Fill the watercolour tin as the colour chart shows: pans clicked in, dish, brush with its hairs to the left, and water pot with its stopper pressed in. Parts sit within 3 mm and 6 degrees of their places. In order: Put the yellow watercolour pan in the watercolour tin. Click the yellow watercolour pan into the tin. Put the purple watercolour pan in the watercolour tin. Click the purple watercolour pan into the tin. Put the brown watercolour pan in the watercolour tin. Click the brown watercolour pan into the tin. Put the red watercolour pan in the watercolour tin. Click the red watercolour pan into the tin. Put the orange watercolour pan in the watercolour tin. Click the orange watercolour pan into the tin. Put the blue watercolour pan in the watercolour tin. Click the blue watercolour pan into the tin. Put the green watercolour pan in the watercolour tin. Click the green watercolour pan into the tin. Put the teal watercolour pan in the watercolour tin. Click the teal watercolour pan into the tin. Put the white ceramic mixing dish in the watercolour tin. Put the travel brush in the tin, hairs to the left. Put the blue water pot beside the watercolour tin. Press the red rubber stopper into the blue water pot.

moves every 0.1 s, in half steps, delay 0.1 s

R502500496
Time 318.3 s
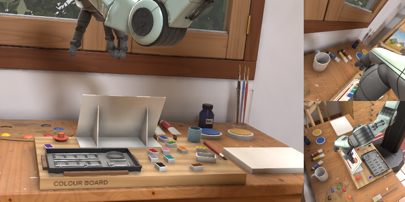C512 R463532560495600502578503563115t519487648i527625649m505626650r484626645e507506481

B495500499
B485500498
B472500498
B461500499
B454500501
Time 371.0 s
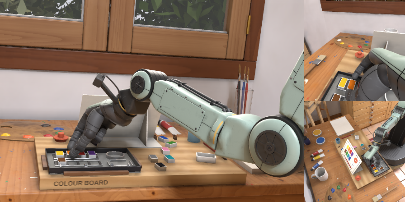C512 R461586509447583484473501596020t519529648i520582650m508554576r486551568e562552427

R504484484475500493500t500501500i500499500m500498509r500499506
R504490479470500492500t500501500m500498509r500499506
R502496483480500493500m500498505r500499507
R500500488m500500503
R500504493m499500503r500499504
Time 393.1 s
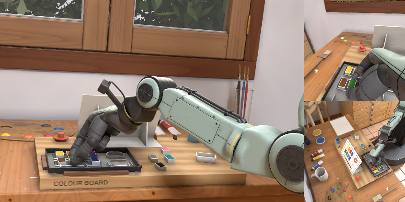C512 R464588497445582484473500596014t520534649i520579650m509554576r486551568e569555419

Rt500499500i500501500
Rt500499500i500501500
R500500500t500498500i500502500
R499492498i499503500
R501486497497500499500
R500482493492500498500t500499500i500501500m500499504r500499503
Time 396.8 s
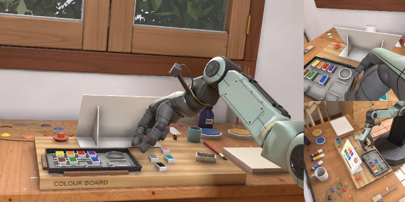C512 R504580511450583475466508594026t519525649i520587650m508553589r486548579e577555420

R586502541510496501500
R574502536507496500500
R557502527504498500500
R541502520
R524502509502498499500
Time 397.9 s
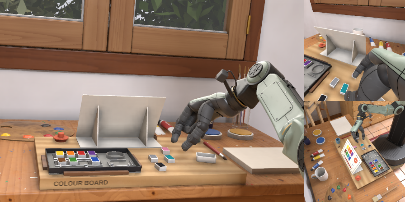C512 R527580522450584479462500592025t519525649i520587650m508553589r486548579e581555425

R483528491500502500500
R478536490
R478536490
R483530491t500503500i500497500
R492520493t500507500i501494500
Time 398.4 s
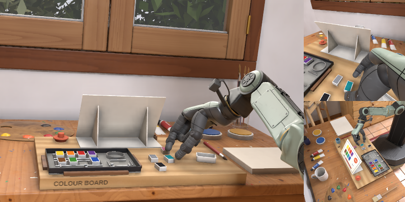C512 R522587521450584479462500593025t519525649i520587650m508553589r486548579e581555422

R495510496t500510500i501490500
R496506498t500504500i500495500
R496506498t500505499i500496499m500500499
Rt500511498i501491498m500500496r500500497
Rt501517496i502486496r500500496
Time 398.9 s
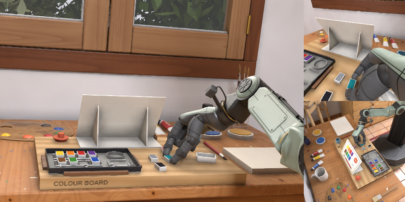C512 R521589520450584480462500593015t520531649i520579650m508553589r486548579e581555421

Rm500500496
Rt501517496i502488497m500500496r500500497
R495494499m500500496r500500497
R491474496m500500496r500500497
R472462488t501513497i501489497m500500496r500501497
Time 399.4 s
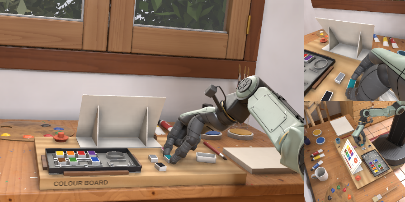C512 R521589520450584479463501593012t520534649i521577650m508553583r486548574e581555421

R445464476500502500500t501508498i501493498r500501497
R421476467500504500500t501507498i501494498m500500497r500501497
R405488460500506500500t501509498i501492498m500500497r500501497
R400498458500506500500t501510498i501490498m500501497
R400500458501506502500t501512497i501489497r500502498
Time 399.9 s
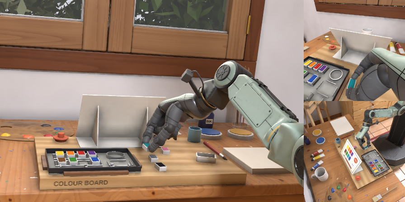C512 R501581512450585481466501594013t520534649i521578650m509553577r486550569e577556419

R403502459501506502500t502513497i502487497
R408504460501506502500t502515496i502486496
R418506466
R431510472498502501500
R449514479498502501500
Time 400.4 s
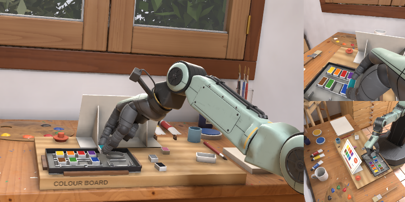C512 R478581503449584484470500595013t520534649i521577650m508554576r486552567e572555419

R468520484
R483516491t502512497i502488497
R494508497t501507498i501493498
Rt501506499i501495499
Rm500500501
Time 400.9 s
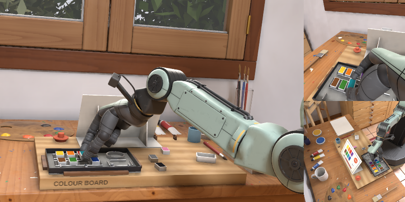C512 R470585500449584483471501596013t520533649i521578650m508554576r486552567e570555419

Rr500500501
R500506500
R502512499501502502500
R501514497
R501514497
R499514498t500503499i500497499
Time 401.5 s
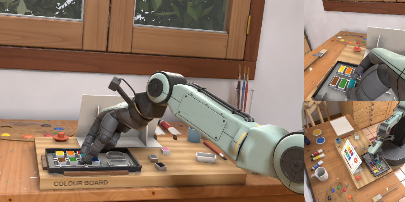C512 R470586499448584484472500596014t520533649i521578650m508554576r486552568e570555418

R500512500t500501500i500499500
R500508500t500499500i500501500
hold
R499502498t500499500i500501500
Rt500498500i500502500
R499498498t500497500i500503500
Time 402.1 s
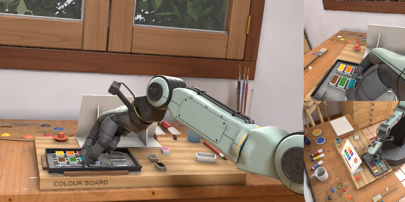C512 R470588499448584484472500596015t520532649i521579650m508554577r486552568e571555418

R501490497i500504500
R501484495495500499500t500496500
R501480490489500497500i499500500
R504480486483500494500t500499500m500499503r500499503
R505486481473500493500t500501500m500498508r500498506
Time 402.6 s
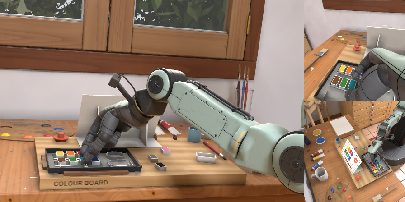C512 R470585498449584481472505596021t520528649i520583650m508554577r486552568e570555419

R505492481475500493500m500498509r500499506
R504500486488500495500m500498505r500499506
Rm499499504r500499505
Rm499500503r500499504
Rr500499503
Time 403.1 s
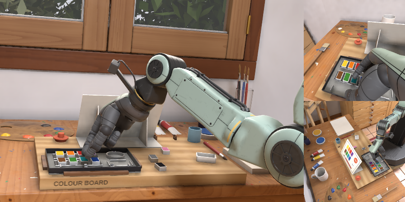C512 R472582494452582469473520594018t520529649i520582650m508551585r486549577e567554422

Rm500501502
Rm500501502
R501504497
R502510499
R500514500
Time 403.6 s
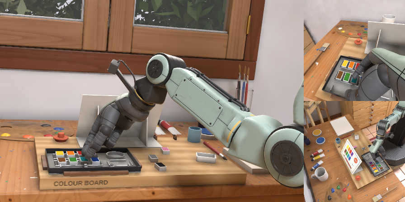C512 R472583494452582468473520594019t520529649i520582650m508552589r486548580e567554422

R499518498
R499518498
R499522498
R500524496i499503501
Ri499505501
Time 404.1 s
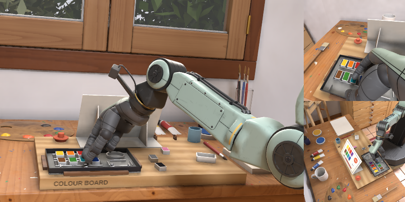C512 R472585494452582469473519594017t520529649i521578649m508552589r486548580e568554422

R499520494i498506501
Ri498507502
hold
Ri498508502
R502514496t499498500i497511501
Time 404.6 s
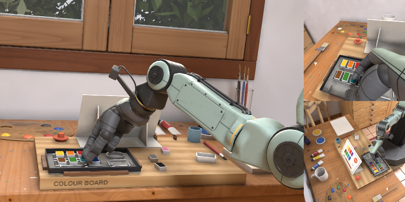C512 R472585494451582470473518594017t520529649i521578649m508552589r486548580e568554422

R514494501t500495500i497516501
R538478510499502498500t500493500i497520501
R573472527503506501500i497516500
R600480537505510501500t500497500i500500499
R611490540510514501500i502493499
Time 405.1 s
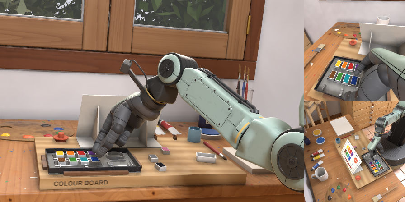C512 R481581497451582471475518595033t520523649i518598651m508552589r486548580e571555420

R611500540512516500500i502492500
R611502540512516500500
R612502539512516500500i500498500
R613502541513518499500
R613502541513518499500
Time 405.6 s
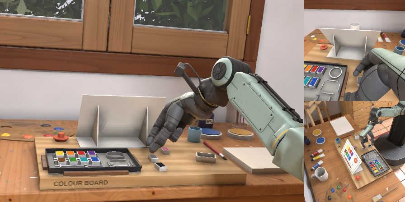C512 R512579510447584487489508599030t520522649i520591650m508552589r486548580e581557411

R611504540512516498500
R605502539512516498500
R594502536511514499500
R580502530508510498500
R562502524505506497500
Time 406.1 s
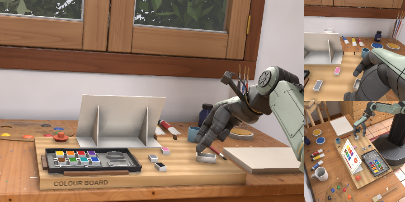C512 R541579522446584504504498600030t520522649i520590650m508552589r486548580e584557406

R544502516503504498500
R522502506
hold
hold
hold
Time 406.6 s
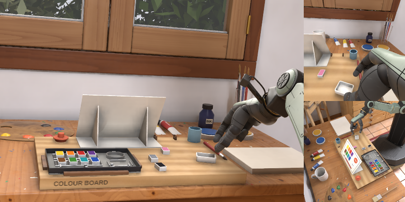C512 R552579526447584508507495600030t520522649i520590650m508552589r486548580e584557407

hold
R489518501500502500500
R479536503
R476538502
R478532501t500502500i500499500
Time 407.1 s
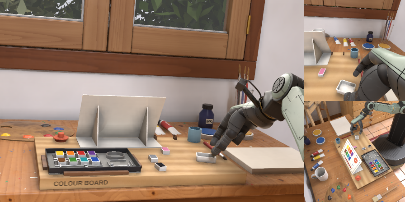C512 R549583526447585508508495600030t520522649i520590650m508552589r486548580e584557407

R487524501t500505500i500495500
R493514500t500508500i500492500
R495508499t500510500i501489500
Rt500501500i500498500
R499504498t500506499i500494499m500500499r500500498
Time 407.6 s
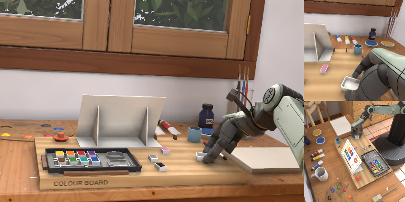C512 R546589527447584508508495600019t520529649i520583650m508552589r486548580e584557407

Rt500510497i501490497m500500496r500500496
Ri501491498
Rt500511498i501491498m500500496r500500496
R499498498i501492498m500500496r500500497
R496480498t500512498i501491498m500500496r500500497
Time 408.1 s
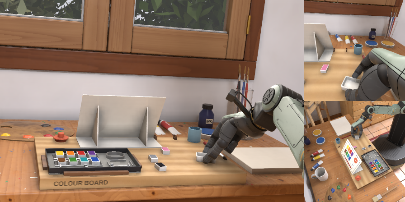C512 R546589527447584508508495600017t520530648i520581649m508552585r486548576e584557407

R484464493500496500500t501507499i501495499m500500496r500501497
R454464480499490498500t501504499i501496499m500500496r500501497
R422472469496486498500t501505499m500500496r500501497
R403486463496482498500i500495499m500501497
R396496458495478496500t500507499i500493499r500501498
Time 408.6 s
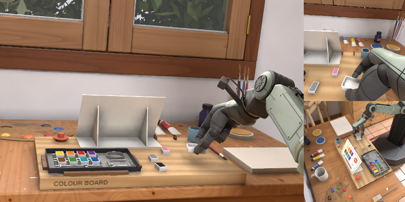C512 R533581522448585503500497600017t520531649i520582650m508552578r486550570e583557408

R395498457494476497500t501508498i501492498m500501499
R396500458495474499500t501510498i502491498m500501499r500501498
R399502461496476498500t501511497i502489497r500501499
R405502462496480498500t501512497i501488497r500501499
R418506466496484498500m500500499
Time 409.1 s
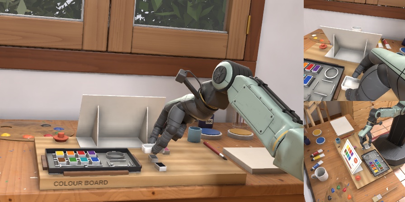C512 R507581511452587489480501598017t520531648i521581649m508554576r486551568e580556413

R433510471497488499500
R454514480498492501500
R472518488
R485512495t501510498i501491498
Rt501506499i501495499
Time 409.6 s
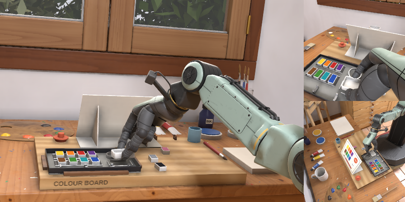C512 R491584504455588483470504595017t520531648i520581649m508554576r486551568e576556416

Rt500504499i500497499m500500501
Rr500500501
Rm500500502
Rt501505499i501495499
hold
R501502497
hold
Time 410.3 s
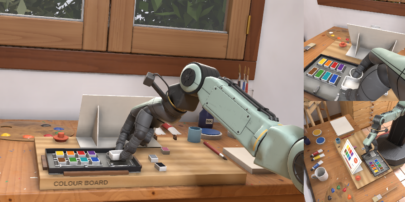C512 R491584504455587483470503595018t520531648i520582649m508554577r486551568e576556416

hold
R499500498
hold
R499504498
R499510498501502497500
R498512497
R498512497
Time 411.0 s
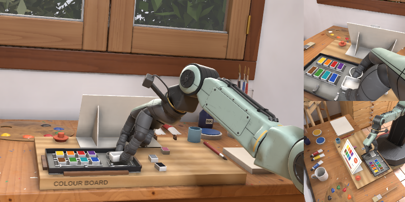C512 R491585504455588483471504596018t520531648i520582649m508554578r486551569e576556416

R499510498
R496506500
R496506500502500503500
R499506498507500508500
R502506496509500511500t500503500i500498500
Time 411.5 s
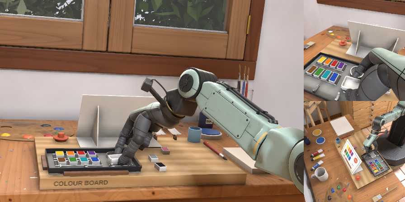C512 R490587504454587484471502596018t520530648i520581649m508554578r486551569e576556416

R504504495509500511500t500501500i500501500
R504502495507500508500t500500499i500501500
Rt500499500i500501500
hold
R498500501
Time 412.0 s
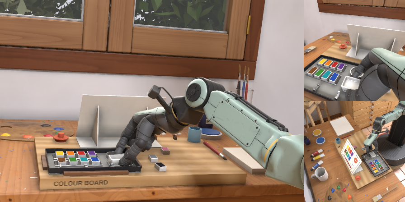C512 R491587504448585489471495596020t520529648i520583649m508554578r486551569e579557411

Rm500500501
hold
Ri500499500
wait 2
R502478499
R504454500497500499500
